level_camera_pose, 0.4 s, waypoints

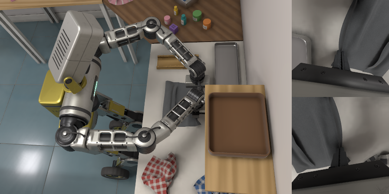R 37 1209 507, 1 100 0, 99 -1 -11, 2. L 57 1209 646, 1 100 0, -99 1 11, 2. Base. Camera 1222, -15 88 46, 98 17 0
R509802377501600500599499489002 L514802411501600500401501511002 B500500500

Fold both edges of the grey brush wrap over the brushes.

R508802377506600499599494489002 L512802412506600499401506511000
